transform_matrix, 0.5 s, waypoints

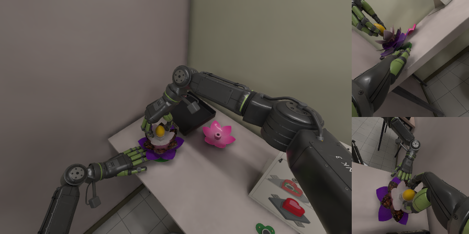R 466 116 912, 0 -1 -100, -47 88 -1, 45, tips 15 17 124, 23 76 125, 6 76 125, -10 41 61, -22 40 56. L 369 213 746, 22 -26 -94, -61 71 -34, 30, tips 56 -104 74, 27 -144 96, 4 -154 101, -17 -145 97, -40 -123 85. Base. Head 7 49. Camera 98 11 1418, 66 8 -75, 12 -99 0
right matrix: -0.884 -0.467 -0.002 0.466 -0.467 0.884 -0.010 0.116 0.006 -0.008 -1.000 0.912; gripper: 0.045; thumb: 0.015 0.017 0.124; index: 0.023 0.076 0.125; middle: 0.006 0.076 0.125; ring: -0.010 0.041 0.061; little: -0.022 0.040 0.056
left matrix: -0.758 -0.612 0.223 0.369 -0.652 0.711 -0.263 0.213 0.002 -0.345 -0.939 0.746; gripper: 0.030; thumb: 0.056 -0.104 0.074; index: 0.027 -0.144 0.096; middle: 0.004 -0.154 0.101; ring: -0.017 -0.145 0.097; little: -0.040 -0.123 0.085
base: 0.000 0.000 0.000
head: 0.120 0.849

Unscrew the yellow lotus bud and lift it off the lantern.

right matrix: -0.953 0.302 0.000 0.466 0.302 0.953 -0.006 0.116 -0.002 -0.006 -1.000 0.912; gripper: 0.044; ring: -0.010 0.041 0.065; little: -0.022 0.040 0.058
left matrix: -0.758 -0.626 0.181 0.367 -0.652 0.723 -0.231 0.214 0.014 -0.293 -0.956 0.737; gripper: 0.015; thumb: 0.055 -0.104 0.074; middle: 0.004 -0.134 0.118; ring: -0.017 -0.145 0.096
base: 0.001 0.000 0.000
